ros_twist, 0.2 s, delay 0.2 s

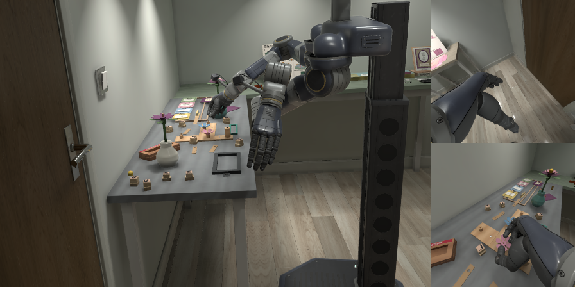R 551 -300 111, 50 21 -84, 40 -92 1, 11, tips 17 28 107, 17 65 108, 6 43 74, -10 40 66, -21 39 59. L 283 384 189, 29 -2 -96, 9 -99 4, 96, tips 15 12 123, 21 -106 124, 4 -106 125, -13 -107 122, -28 -104 102. Base. Camera 152 1458 589, 20 -93 -32, -98 -19 -6

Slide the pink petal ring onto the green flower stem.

right_twist: {linear: {x: 0.013, y: -0.047, z: -0.092}, angular: {x: 0.01, y: -0.01, z: 0.00}}
right_gripper: {position: 0.011}
right_thumb: {thumb_x: 0.000, thumb_y: 0.000, thumb_z: 0.000}
right_index: {index_x: 0.000, index_y: 0.000, index_z: 0.000}
right_middle: {middle_x: 0.000, middle_y: 0.000, middle_z: 0.000}
right_ring: {ring_x: 0.000, ring_y: 0.000, ring_z: 0.000}
right_little: {little_x: 0.000, little_y: 0.000, little_z: 0.000}
left_twist: {linear: {x: 0.000, y: 0.000, z: 0.000}, angular: {x: 0.00, y: 0.00, z: 0.00}}
left_gripper: {position: 0.096}
left_thumb: {thumb_x: 0.000, thumb_y: 0.000, thumb_z: 0.000}
left_index: {index_x: 0.000, index_y: 0.000, index_z: 0.000}
left_middle: {middle_x: 0.000, middle_y: 0.000, middle_z: 0.000}
left_ring: {ring_x: 0.000, ring_y: 0.000, ring_z: 0.000}
left_little: {little_x: 0.000, little_y: 0.000, little_z: 0.000}
cmd_vel: {linear: {x: 0.000, y: 0.000}, angular: {z: 0.00}}
